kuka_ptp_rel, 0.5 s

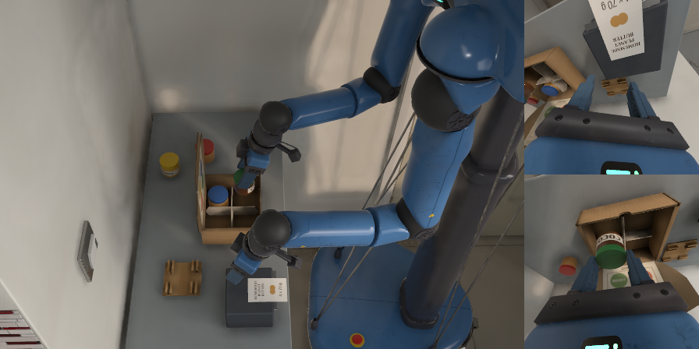R joints -37 2 104 -10 -89 29, 449 14 131, 34 4 -94, -11 99 0, 51. L joints 18 -9 117 13 -92 -38, 428 276 133, 32 -13 -94, 38 92 0, 59. Torso joints 783. Base. Camera 317 959 1370, 5 -61 -79, -100 -9 0

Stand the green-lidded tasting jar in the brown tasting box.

R: PTP_REL {A1 -0.06, A2 -0.64, A3 -11.08, A4 -0.29, A5 11.54, A6 2.14}
R: GRIP(43.3)
